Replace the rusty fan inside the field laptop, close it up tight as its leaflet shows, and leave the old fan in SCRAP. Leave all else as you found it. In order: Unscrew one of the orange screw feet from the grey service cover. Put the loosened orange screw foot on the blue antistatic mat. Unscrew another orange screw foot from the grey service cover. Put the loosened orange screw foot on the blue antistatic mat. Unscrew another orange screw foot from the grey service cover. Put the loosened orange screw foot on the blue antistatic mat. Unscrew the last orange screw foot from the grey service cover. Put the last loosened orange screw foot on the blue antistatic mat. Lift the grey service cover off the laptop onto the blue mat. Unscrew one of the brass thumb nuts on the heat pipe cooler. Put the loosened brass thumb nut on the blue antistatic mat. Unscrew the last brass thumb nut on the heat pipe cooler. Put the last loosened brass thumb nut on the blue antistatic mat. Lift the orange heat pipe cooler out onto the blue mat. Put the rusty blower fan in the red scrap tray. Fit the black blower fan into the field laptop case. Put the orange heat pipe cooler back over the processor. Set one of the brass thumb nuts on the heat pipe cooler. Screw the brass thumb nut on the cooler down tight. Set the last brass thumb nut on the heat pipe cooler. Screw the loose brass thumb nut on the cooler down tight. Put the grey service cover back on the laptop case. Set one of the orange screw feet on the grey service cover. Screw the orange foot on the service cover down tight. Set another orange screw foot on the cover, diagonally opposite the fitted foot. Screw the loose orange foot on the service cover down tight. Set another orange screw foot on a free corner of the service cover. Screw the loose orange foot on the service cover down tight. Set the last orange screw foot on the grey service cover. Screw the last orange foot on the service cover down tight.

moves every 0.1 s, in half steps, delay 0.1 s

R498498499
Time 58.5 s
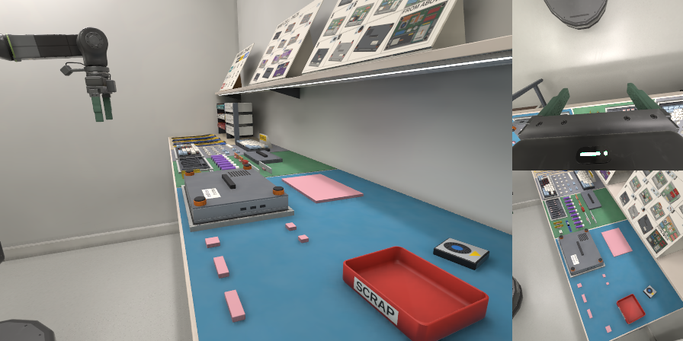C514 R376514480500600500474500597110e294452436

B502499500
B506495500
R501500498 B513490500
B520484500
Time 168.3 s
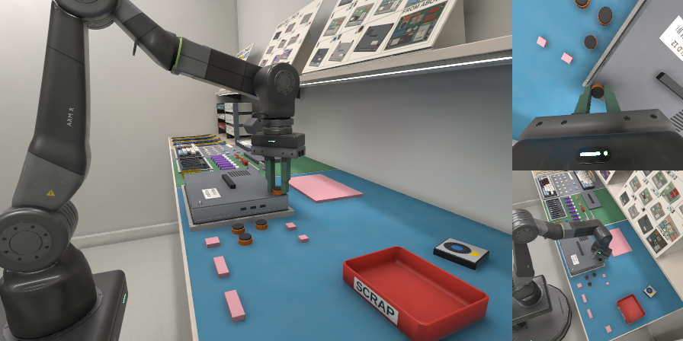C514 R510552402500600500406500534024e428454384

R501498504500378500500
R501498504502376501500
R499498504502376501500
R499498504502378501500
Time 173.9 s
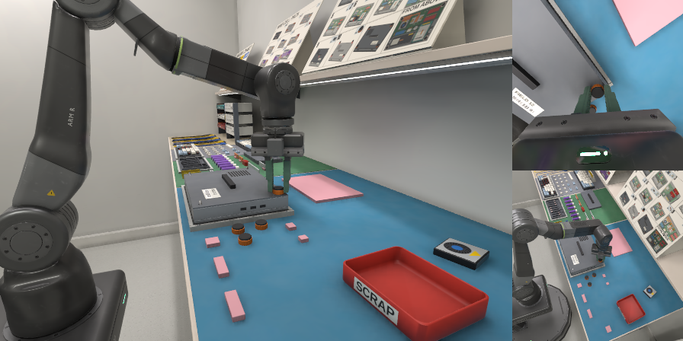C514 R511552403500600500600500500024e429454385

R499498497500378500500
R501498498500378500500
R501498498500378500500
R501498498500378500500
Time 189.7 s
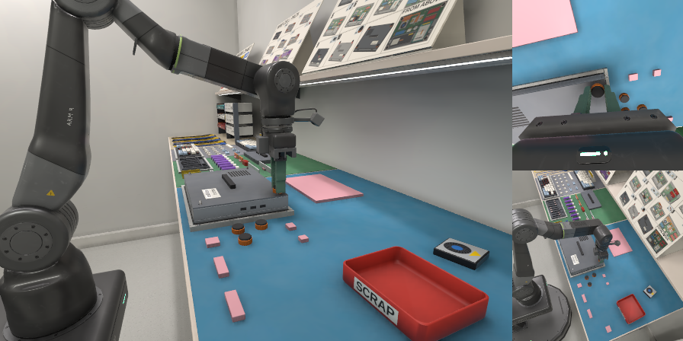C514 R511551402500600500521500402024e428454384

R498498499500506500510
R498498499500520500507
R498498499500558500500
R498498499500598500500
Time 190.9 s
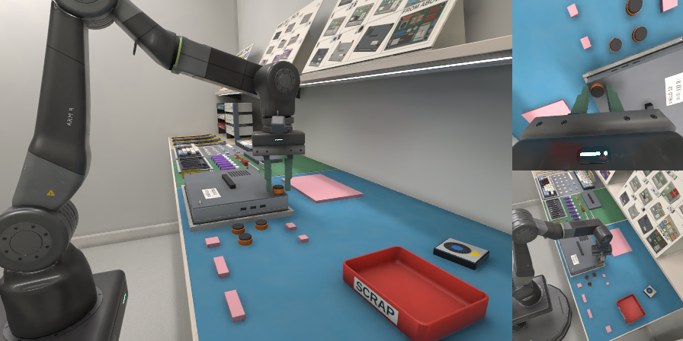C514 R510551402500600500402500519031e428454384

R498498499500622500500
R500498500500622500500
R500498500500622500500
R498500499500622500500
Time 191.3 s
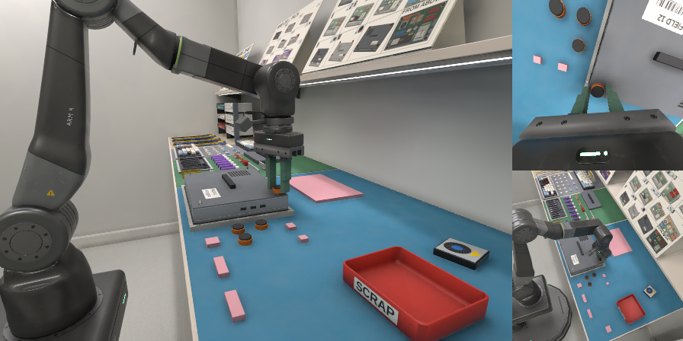C514 R511551402500600500454500589031e428454384

R498500499500622500500
R498498499500622500500
R498498499500622500500
R498498499500622500500
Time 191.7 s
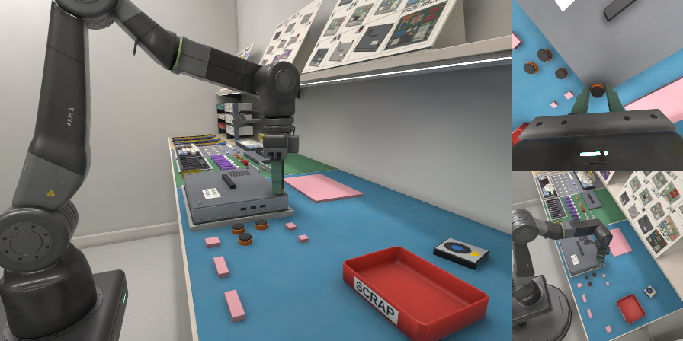C514 R510551402500600500540500592031e428454384

R498500499500622500500
R498500499500622500500
R498498499500622500500
R498498499500614500500
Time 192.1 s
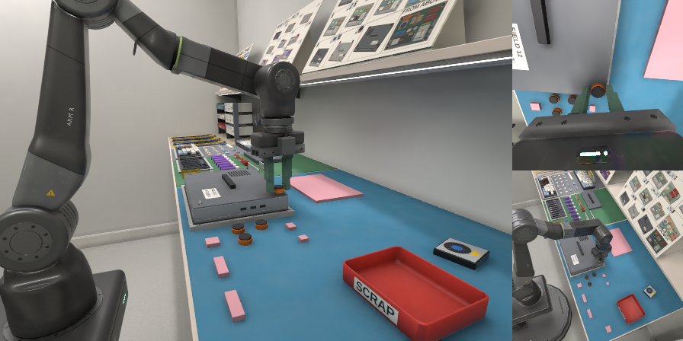C514 R510552402500600500597500526031e428454384

R498498499500572500500
hold
R500500500500504500500
hold
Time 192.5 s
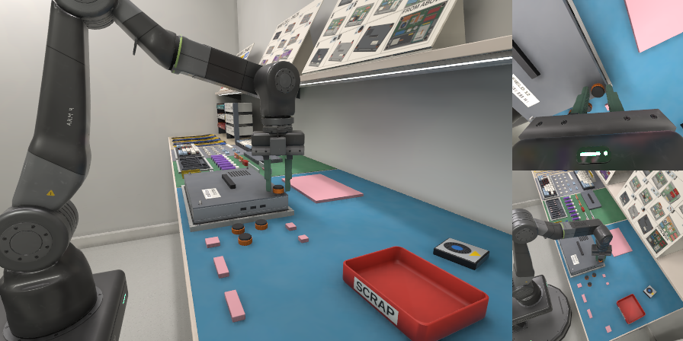C514 R510551402500600500600500494031e428454384

hold
R498498499498494499489
R498498499498480499500
R498498499500442500500
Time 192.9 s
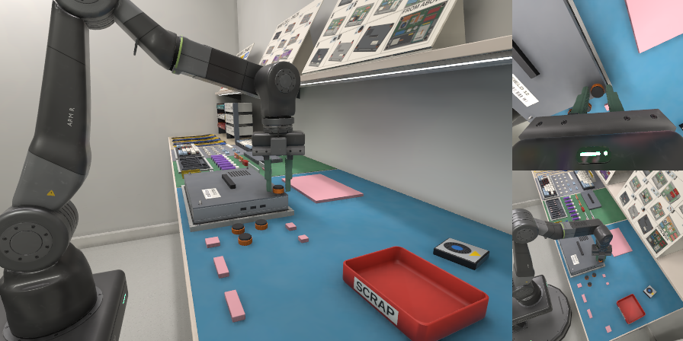C514 R511552402500600499600500500031e428454385

R498498499502402501500
R498498499502382501500
R499498497500378500500
R499498497500378500500
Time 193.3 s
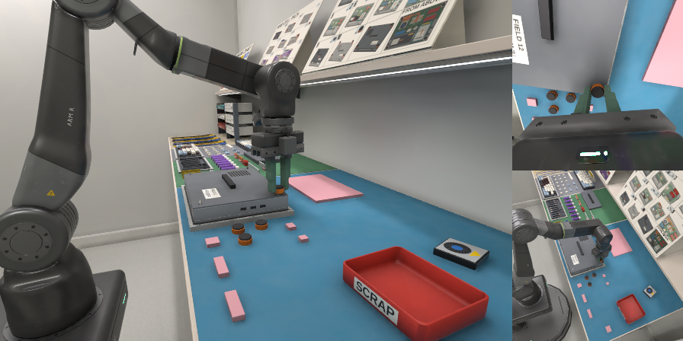C514 R510551402500600500570500571024e428454384

R498498499500378500500
R498498499500378500500
R500498500500378500500
R500498500500378500500
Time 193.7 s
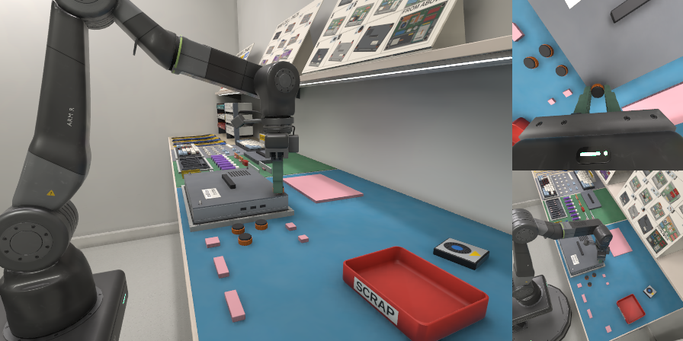C514 R510551402500600499489501599024e428454384

R500498500502378501500
R500498500502378501500
R500498500500378500500
R500498500500378500500
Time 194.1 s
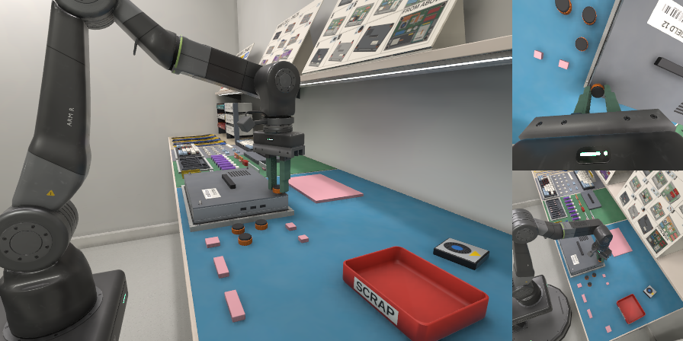C514 R510551402500600500415500553024e428454384

R498498499500378500500
R498498499500378500500
R498498499502378501500
R498498499502378501500
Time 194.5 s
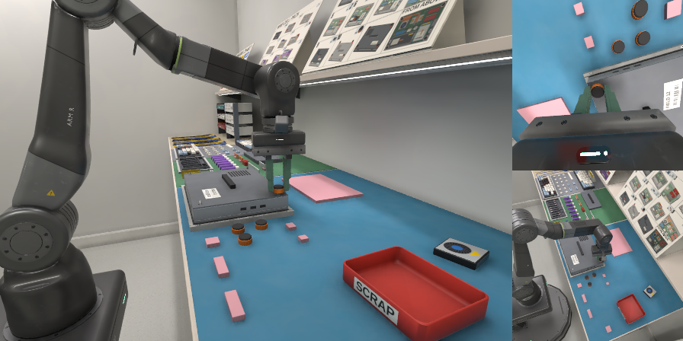C514 R511551402500600500406500467024e428454384

R498498499500378500500
R498498499500378500500
R498496499500378500500
R498494499500378500500
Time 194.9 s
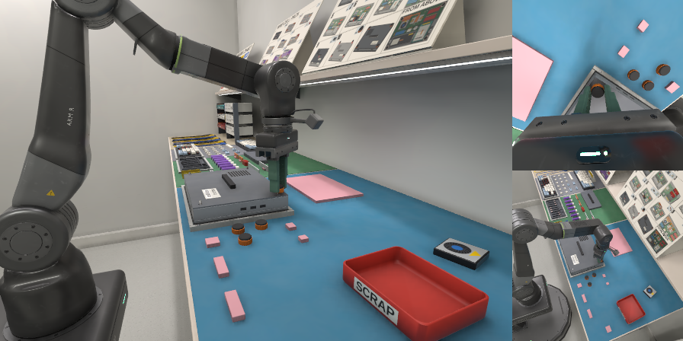C514 R511551402500600500467500406024e428454384

R498494499500386500500
R500496500500428500500
R500498500500472500500
hold
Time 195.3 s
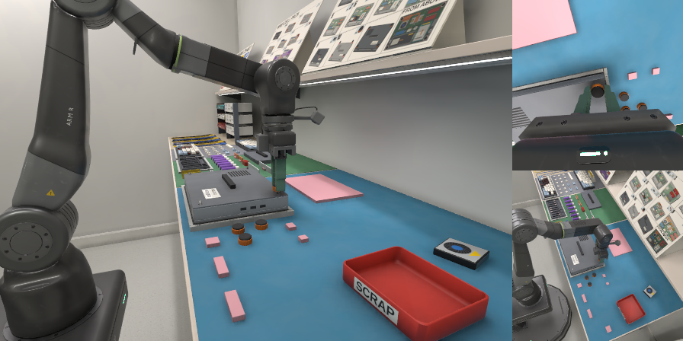C514 R511550402500600499521499402024e428454384

hold
R499484497500512500500
R496472492500524500500
R492474469501532498500
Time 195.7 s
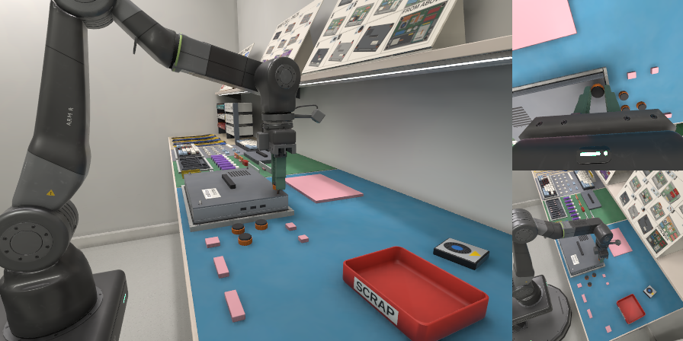C514 R511548402500600499513499401024e427454384

R484488443501536498500
R481508421500536500500
R478526412500536500500
R480536414500536500500
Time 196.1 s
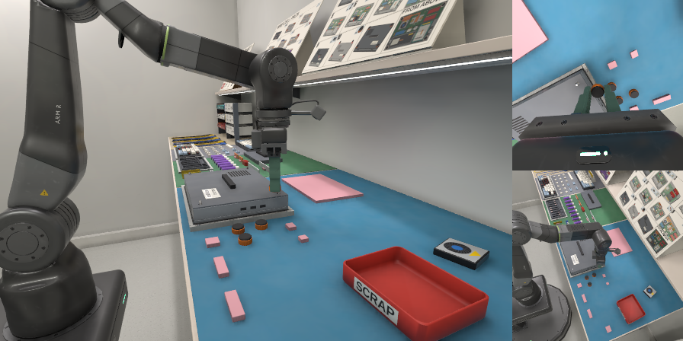C514 R507549387500600500486500401024e423452378

R481536423500536500500
R485538440498536499500
R489540454498536499500
R493540472500536500500
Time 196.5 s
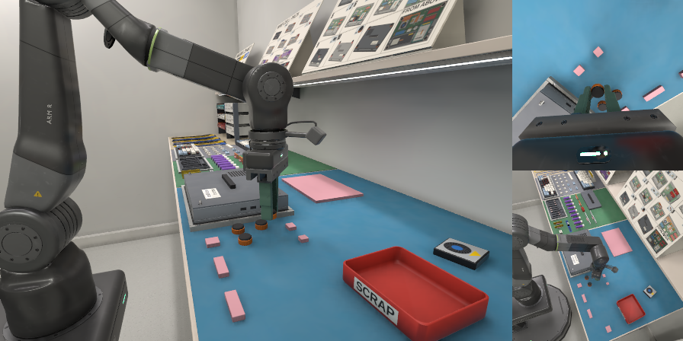C514 R504557373500600500461500408024e424452375

R497536486500534500500
R499528497500522500500
R498518499
R498508499500502500500
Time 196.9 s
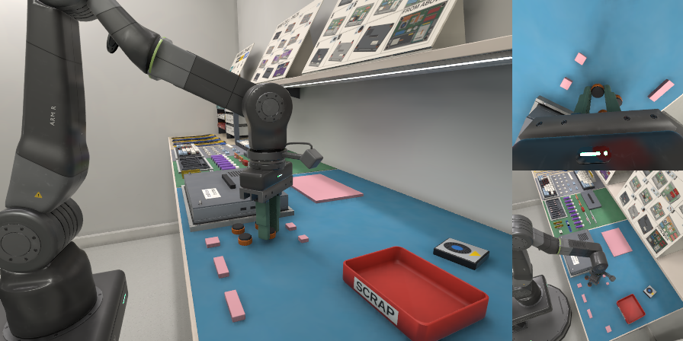C514 R504564371500600500446500416024e427453375

hold
hold
R499498502500500500512
hold
hold
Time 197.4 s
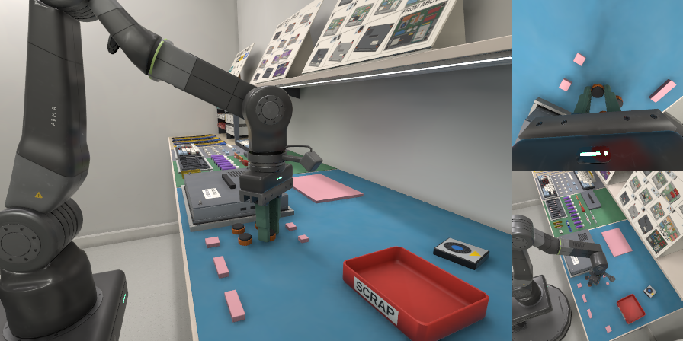C514 R504564372500600500445500416028e428453375

R498500499
R498496499
R498482499
R499466504500504500500
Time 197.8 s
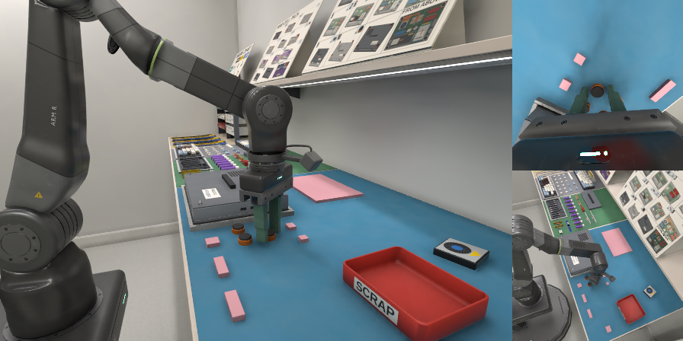C514 R504563371500600500445500416036e427453375

R493448514500514500500
R485438531500522500500
R472446560498526499500
R460464588500528500500
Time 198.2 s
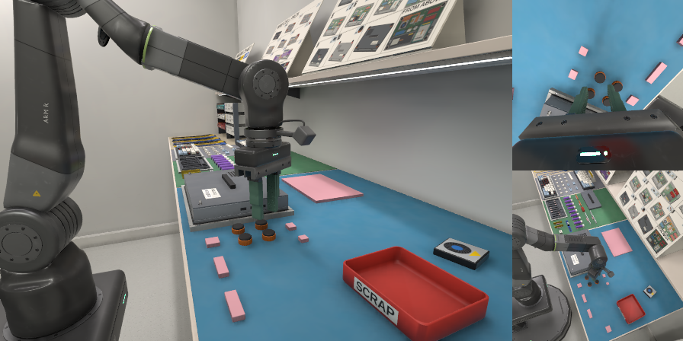C514 R501551378500600500434500425036e418451376

R452482604500528500500
R451492608500528500500
R451494608500526500500
R452496604502526501500
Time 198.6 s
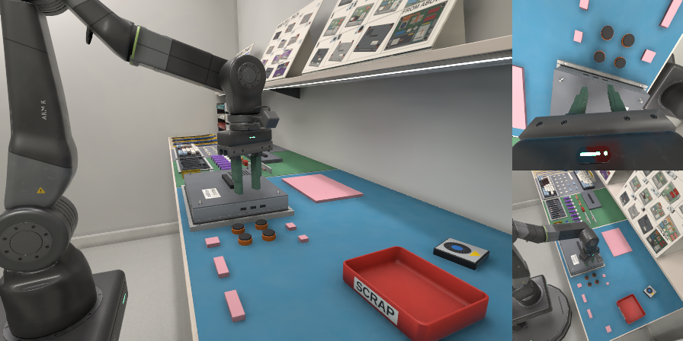C514 R491549401500600499420500440036e411450378

R456496595502526501500
R462498584502528501500
R467500573502528501500
R472504560502526501500
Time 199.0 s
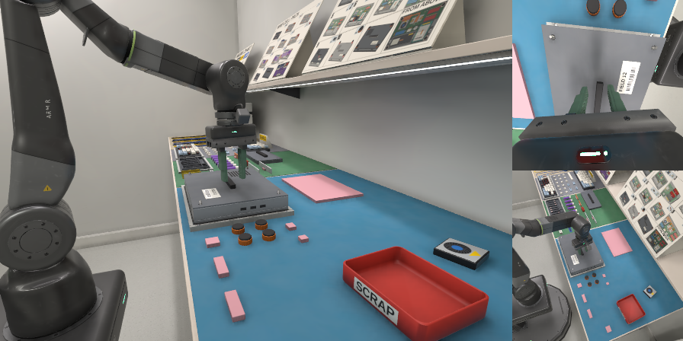C514 R483548419500600499410500457036e409450381

R480512544502522501500
R489518526500516500500
R494520511500510500500
R497516503
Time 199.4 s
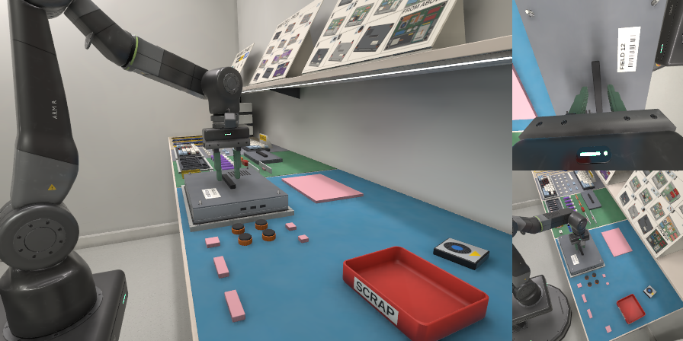C514 R480552426500600499405500469036e410450383

hold
R501502498
hold
hold
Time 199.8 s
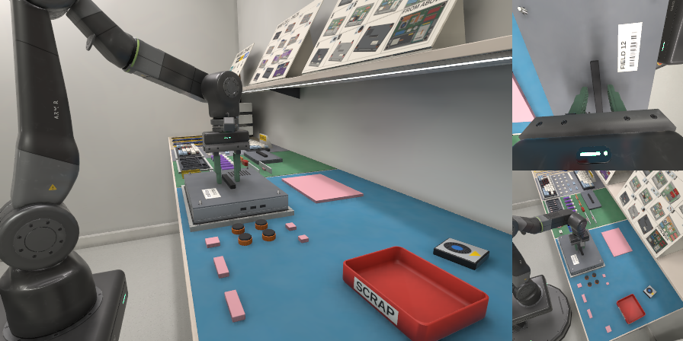C514 R480553426500600500405500469036e410450384

hold
hold
R498500499500500500464
hold
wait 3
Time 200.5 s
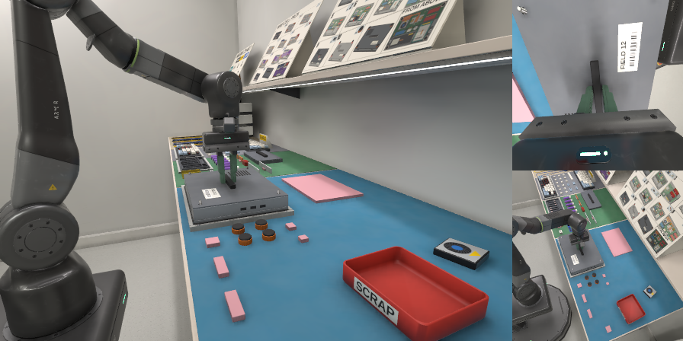C514 R479553426500600500405500469014e410450384

hold
R501494498
R501488498
R500480500
R500476500
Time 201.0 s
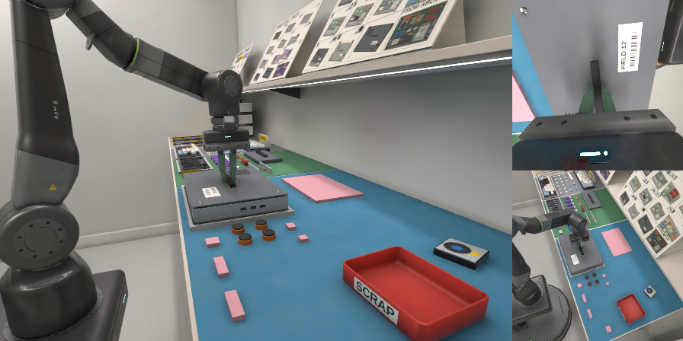C514 R480551426500600500405500469014e409450383

R504476501
R512480502503500499500
R523484506501500496500
R536488511502500494500
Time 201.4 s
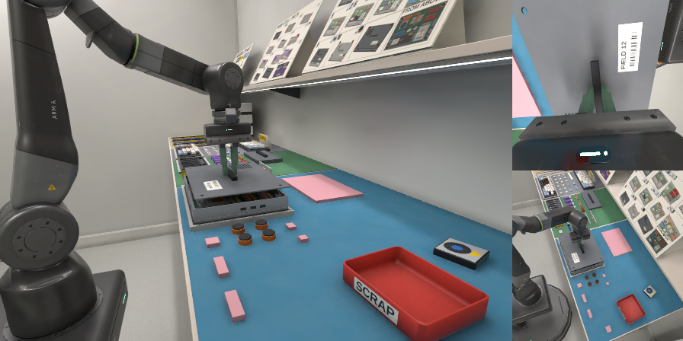C514 R482547427501600500405501469014e410450383

R553488519503500492500
R570484523504500489500
R582484525505500487500
R590484528505500487500
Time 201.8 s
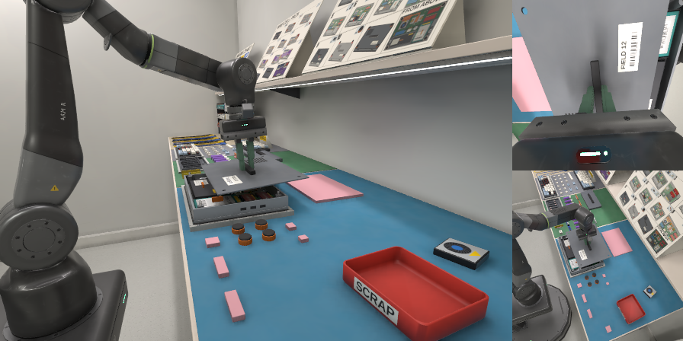C514 R496545431508600503405509469014e417452388

R595486532505500487500
R599486533504500484500
R597488531504500484500
R592488529504500489500
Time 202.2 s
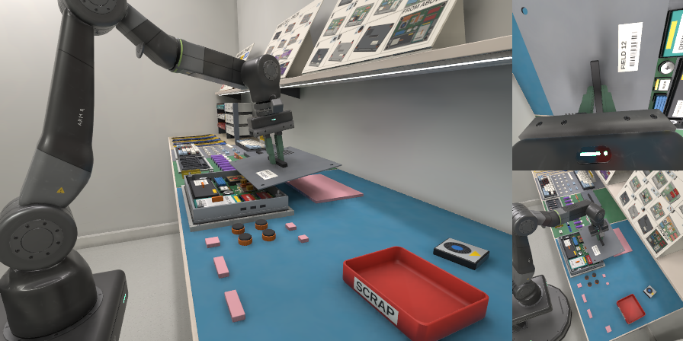C514 R517543438518598505407519469014e428456395

R579494524503500492500
R561502520
R540514514
R521528506
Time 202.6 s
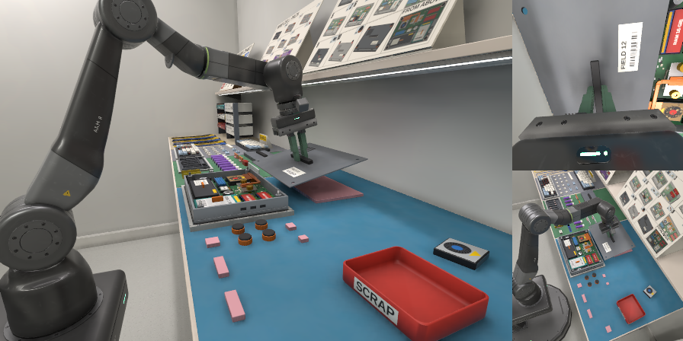C514 R531544443521598506407522469014e438462401

R508540501
R503546499502500501500
R500548500499500508500
R500542500495500515500
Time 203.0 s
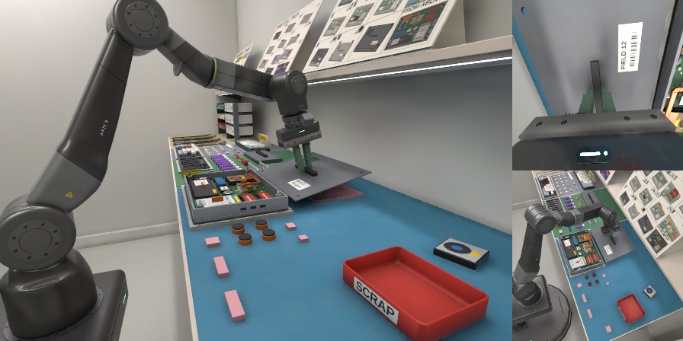C514 R533554443519598506407520470014e443465403

R502534501493500521500
R501524498493500521500
R501518498494500517500
R498514499497500514500
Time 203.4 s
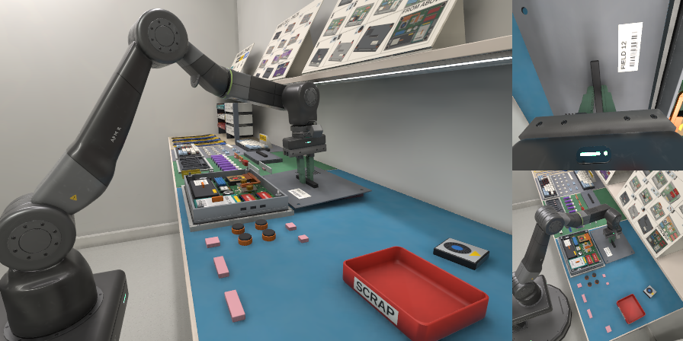C514 R533560444504600501405504469014e450471408

R498510499499500510500
hold
hold
hold
R498500499500500500510
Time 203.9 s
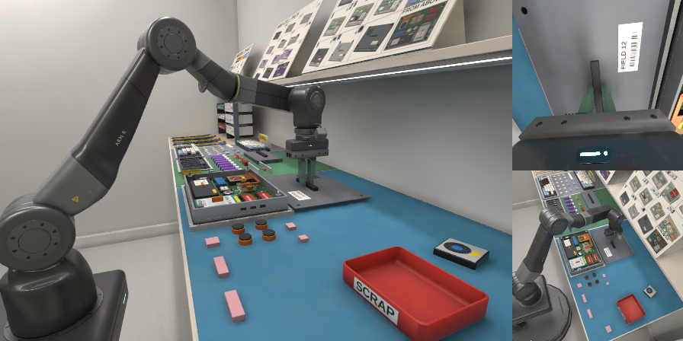C514 R533562444500600500405500469014e453473409

hold
hold
hold
hold
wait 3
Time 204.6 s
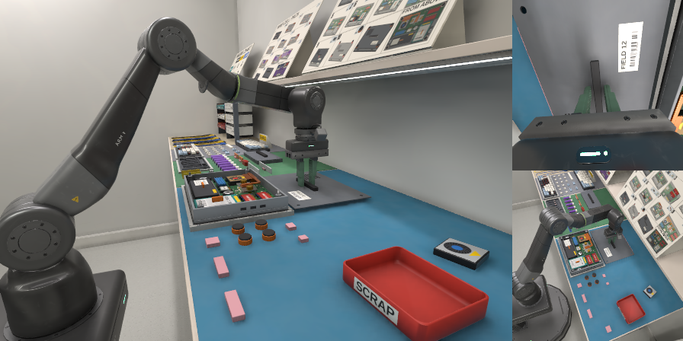C514 R533562444500600500405500469024e453473409

R501492498501500496500
R500484500503500491500
R498474499505500485500
R492468497507500479500
R483462494507500481500
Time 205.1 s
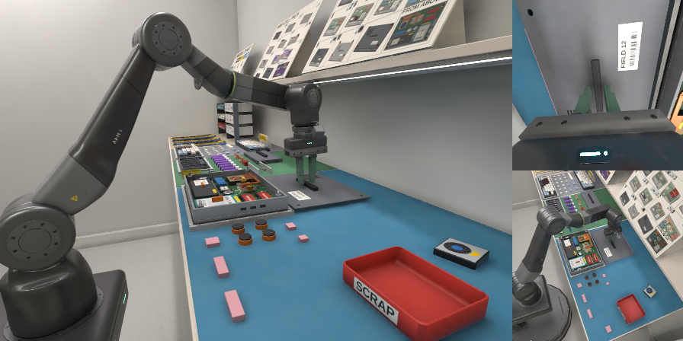C514 R533558444508600502405508469024e447468406

R470460489
R462466488502524501500
R455478490506566506500
R451488493512596508500
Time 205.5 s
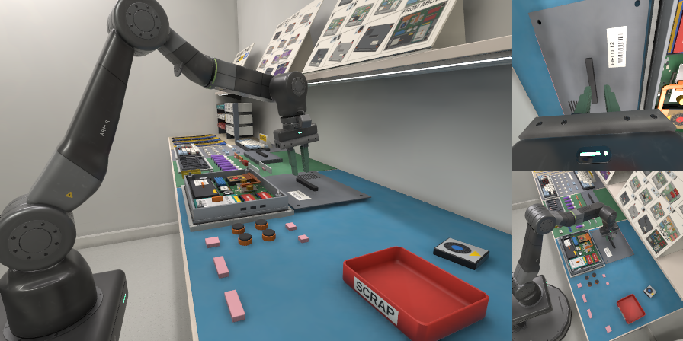C514 R527551442514599504403514482024e439463402

R451490493512606508500
R451490493512608508500
R451490493510608508500
R451490493509608510500
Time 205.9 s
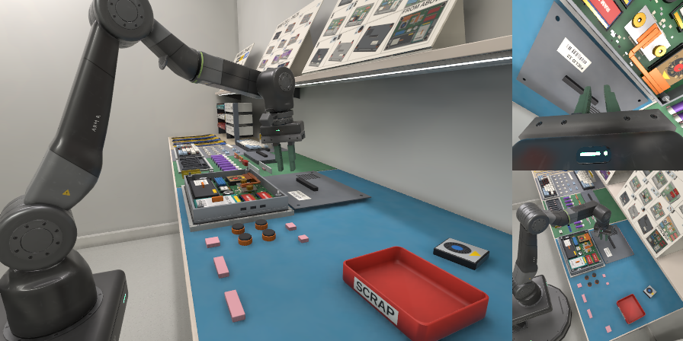C514 R517550441511599503418507556024e432459399

R451492495507608509500
R451492495506610508500
R451490493506610506500
R451490493506608506500
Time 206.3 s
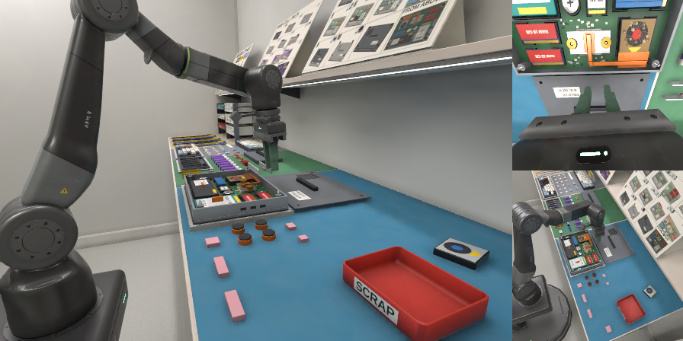C514 R507548440507600502483500599024e426456396

R451490495504608508500
R451492493504608508500
R451494493502610505500
R453498494501606504500
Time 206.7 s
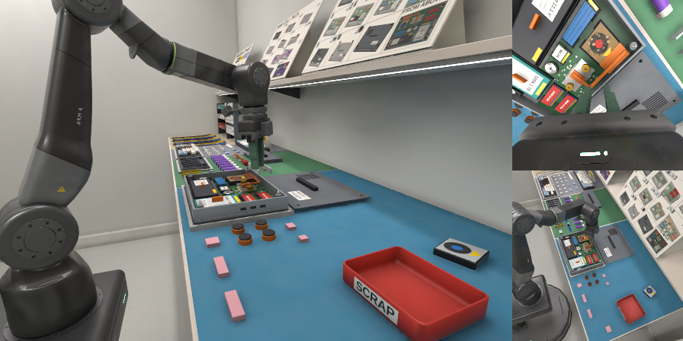C514 R496546439503600501558498581024e420454393

R457504495501600504500
R470512496501576504500
R486516497499538502500
R496514499
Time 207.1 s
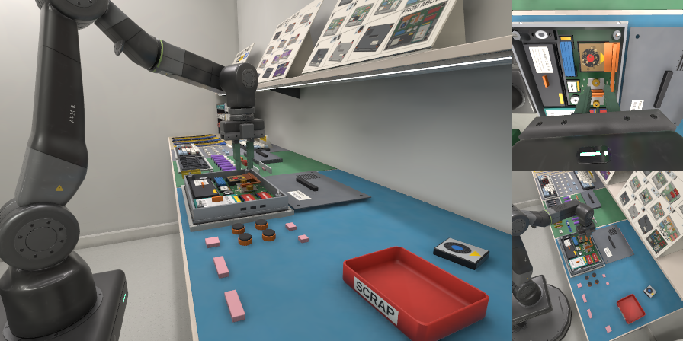C514 R489548438500600500595500531024e418453392

hold
hold
hold
hold
hold
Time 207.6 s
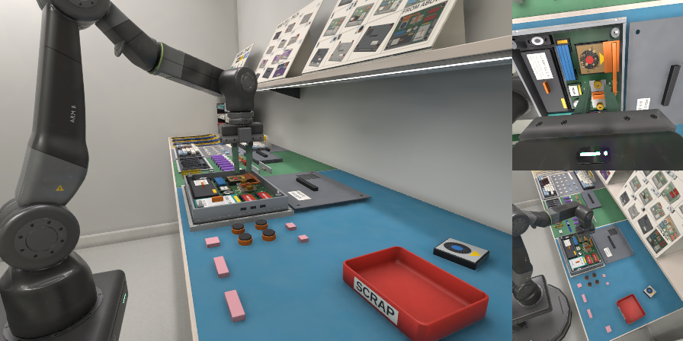C514 R489549438500600500595500530024e418453392

R501498498
hold
R499500497
R499500497
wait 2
R498508499
R498520499502502501500
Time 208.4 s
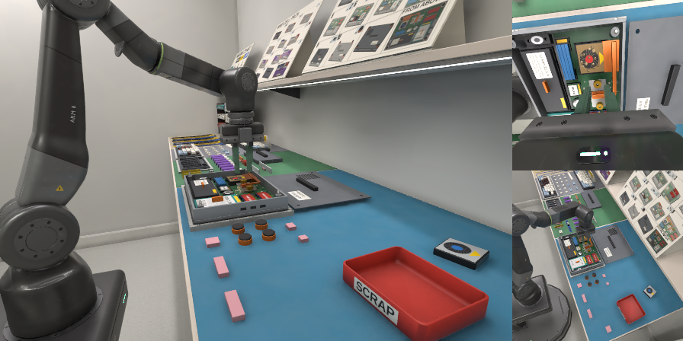C514 R489550438500600500595500530024e418453392

R498524499
R501522498
R500518500
R498512499
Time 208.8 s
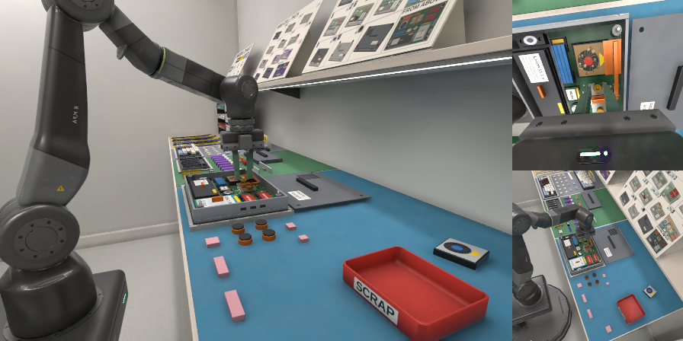C514 R489555438500600500596500529024e420454394

R498506499
hold
hold
hold
R499498497500494500485
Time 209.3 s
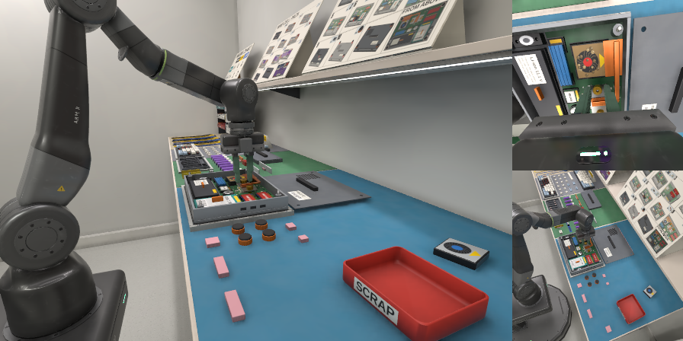C514 R489556438500600500596500529024e420454394

R499498497500480500500
R499498497500442500500
R498498499500402500500
R498498499500382500500
